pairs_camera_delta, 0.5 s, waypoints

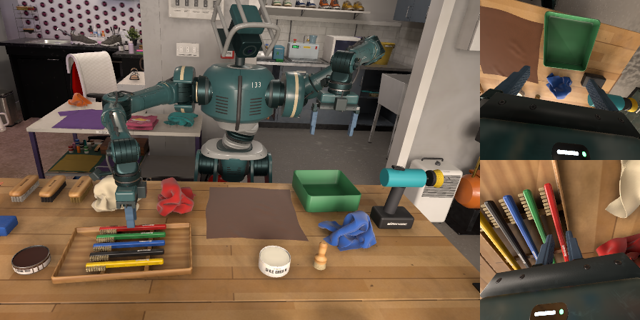R -299 165 908, -6 90 43, -15 -43 89, 24. L 286 -91 1028, -6 90 43, 100 4 5, 110. Base. Camera 604, 6 -90 -43

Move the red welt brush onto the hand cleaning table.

R: position x=-1 y=+17 z=+8 rotation rx=-0.1 ry=+0.0 rz=+0.0 | L: position x=+0 y=+0 z=+0 | base forward=+0 left=+0 turn_left=+0.0
